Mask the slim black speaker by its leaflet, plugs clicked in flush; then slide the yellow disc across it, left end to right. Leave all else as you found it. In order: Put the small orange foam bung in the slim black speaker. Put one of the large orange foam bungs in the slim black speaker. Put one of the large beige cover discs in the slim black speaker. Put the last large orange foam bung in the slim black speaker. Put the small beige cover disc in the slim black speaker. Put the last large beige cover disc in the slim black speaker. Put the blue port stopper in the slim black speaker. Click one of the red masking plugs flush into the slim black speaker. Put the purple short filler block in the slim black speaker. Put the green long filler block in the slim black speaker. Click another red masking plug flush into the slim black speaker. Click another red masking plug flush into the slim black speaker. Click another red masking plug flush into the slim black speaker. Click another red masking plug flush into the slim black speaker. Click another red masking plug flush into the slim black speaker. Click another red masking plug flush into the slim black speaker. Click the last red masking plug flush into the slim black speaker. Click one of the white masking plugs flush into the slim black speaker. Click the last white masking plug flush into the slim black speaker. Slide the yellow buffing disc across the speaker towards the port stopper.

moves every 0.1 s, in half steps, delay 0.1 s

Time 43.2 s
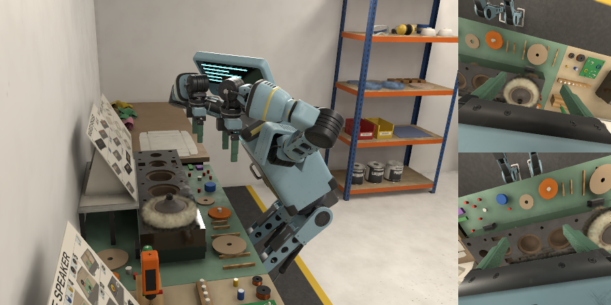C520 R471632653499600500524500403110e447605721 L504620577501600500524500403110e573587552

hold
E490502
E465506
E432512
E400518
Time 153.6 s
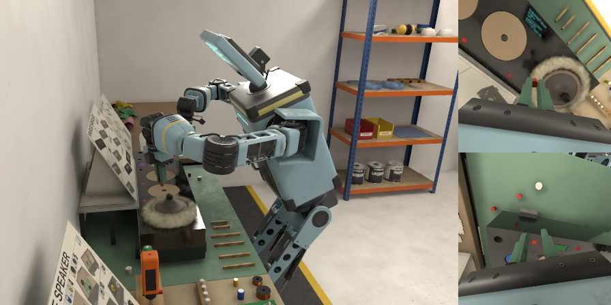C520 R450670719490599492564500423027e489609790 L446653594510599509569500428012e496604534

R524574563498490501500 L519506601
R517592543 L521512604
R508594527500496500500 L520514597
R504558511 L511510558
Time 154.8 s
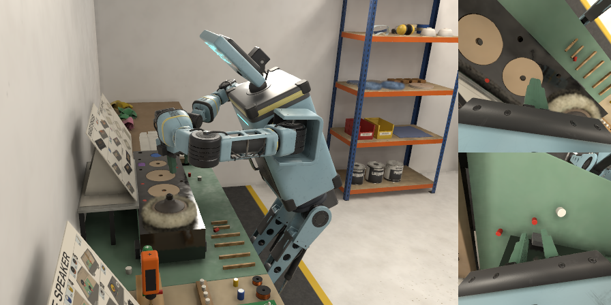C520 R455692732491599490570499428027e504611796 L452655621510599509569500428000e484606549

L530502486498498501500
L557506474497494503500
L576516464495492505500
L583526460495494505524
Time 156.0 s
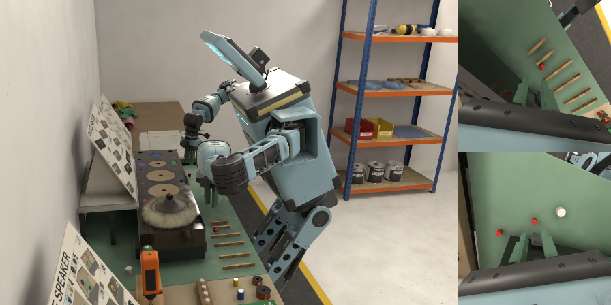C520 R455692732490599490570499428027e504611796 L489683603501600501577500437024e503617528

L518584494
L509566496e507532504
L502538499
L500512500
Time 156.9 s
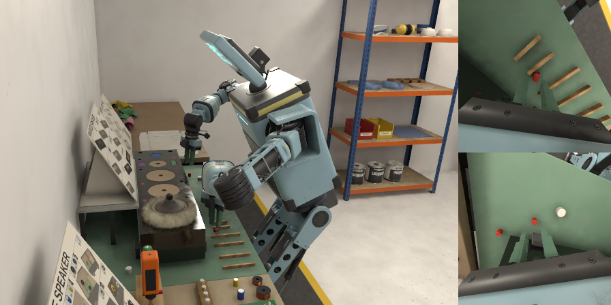C520 R455692732491599490570499428027e504611796 L492701601500600500578500437024e507629527

L499520496
L500520500500500500500
L500518502
L500512500
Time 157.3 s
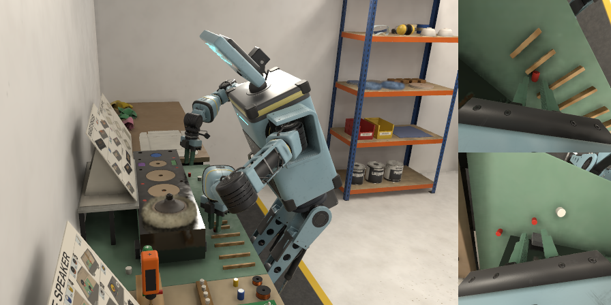C520 R455692732491599490570499428027e504611796 L492705600500600500579500438024e509631527

L500508500
hold
hold
L500500500500500500476
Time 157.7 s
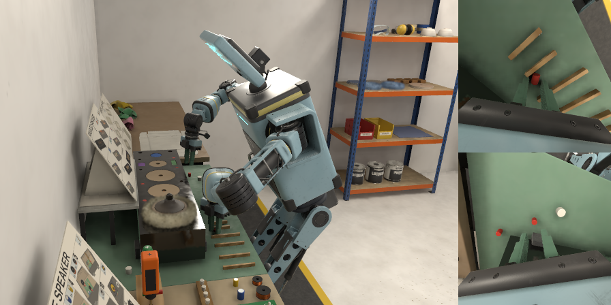C520 R455692732491599490570499428027e504611796 L492707600500600500579500438024e509632527

hold
hold
hold
L500498500
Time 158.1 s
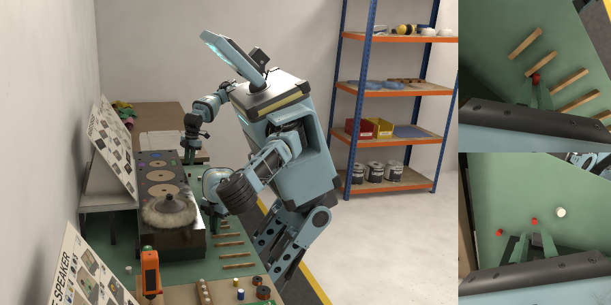C520 R455692732491599490570499428027e504611796 L492707600500600500579500438012e509632527

L500494500
L500488500
L500478500
L500472500
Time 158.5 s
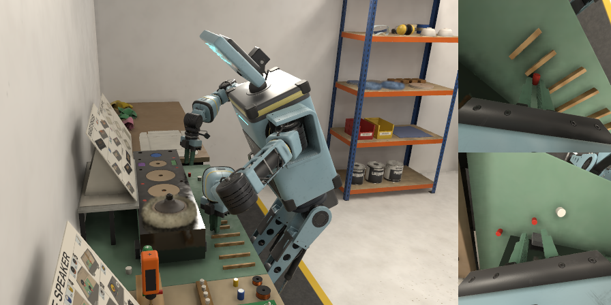C520 R455692732491599490570499428027e504611796 L492705600500600500579500438012e509631527

L500472500e494478499
L500478500e494482499
L500488500
L500496500
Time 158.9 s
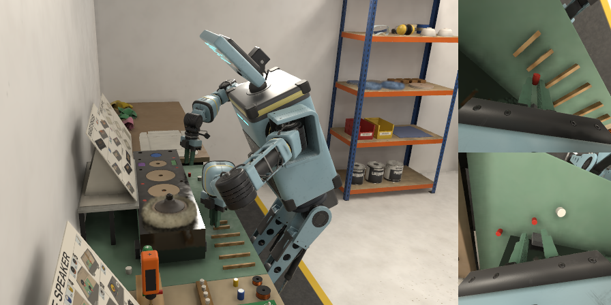C520 R455692732490599490570499428027e504611796 L492700600500600500579500438012e508628526

hold
hold
L498464501
L495428503500502500500
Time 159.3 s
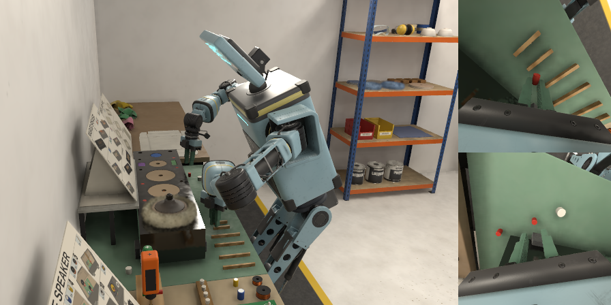C520 R455692732491599490570499428027e504611796 L492699600500600500579500438012e508627526

L484408507500504500500
L472404514500508500500e475442511
L455408524498514500500e460440523
L436422534498520500500e451452536
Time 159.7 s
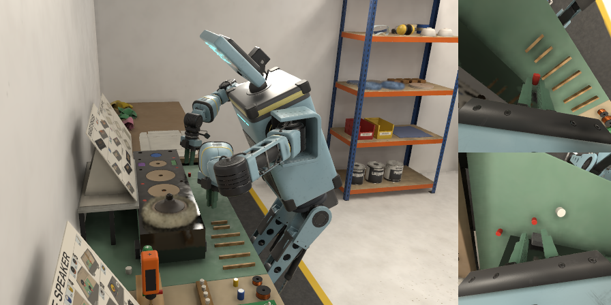C520 R455692732490599490570499428027e504611796 L488678602499600500575501434012e506617526

L420444543500524500500e446464547
L413462547500526500500
L406474550500528500500
L404484551500530500500
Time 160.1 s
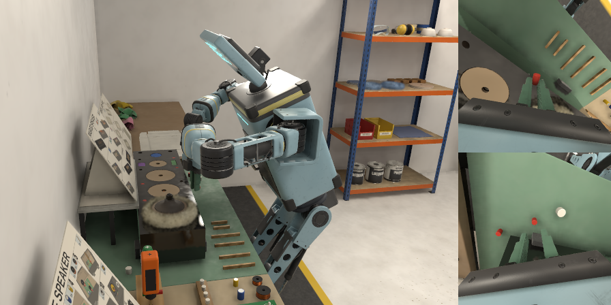C520 R456692732491599490570499428027e504611796 L471667612500600500562500421012e494609536

L404492551500530502500
L404496551499530504500
L404498551500530502500
L402502551500530502500e461498579
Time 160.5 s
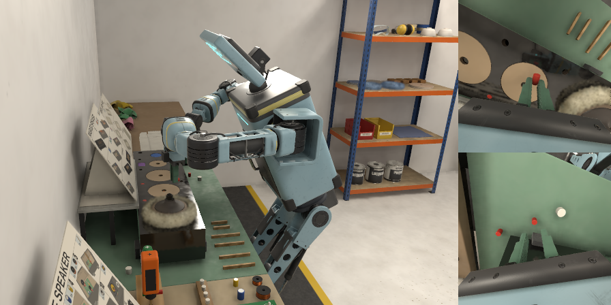C520 R455692732491599490570499428027e504611796 L450665623501600500542500409012e483608551

L404512551500530502500e467502581
L409520548499528504500e470510585
L423530539499524504500e478516575
L444534528500518502500
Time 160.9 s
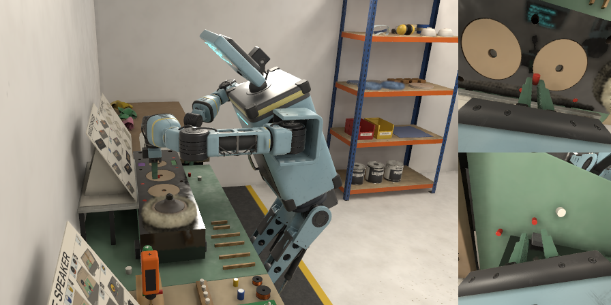C520 R455692732491599490570499428027e504611796 L432667633501600500524500403012e475609569

L470524514500510502500
hold
hold
hold
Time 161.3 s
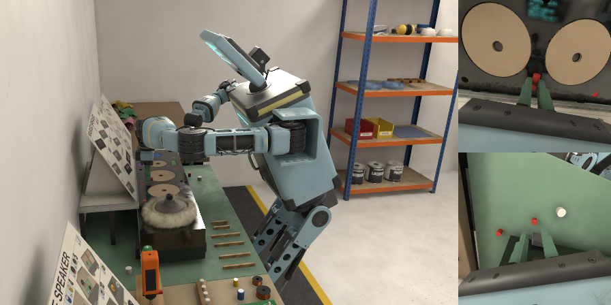C520 R455692732491599490570499428027e503611796 L424671637500600500515500401012e473612578

hold
hold
L501510502
L501518504
L501518504
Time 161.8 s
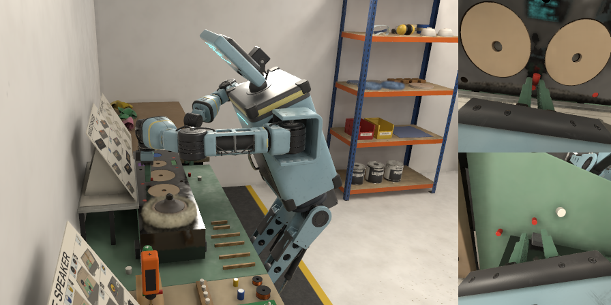C520 R455692732491599490570499428027e504611796 L424672637500600500516500401012e473612578

L500510502500498500518
L500504500
L500504500500500500500
hold
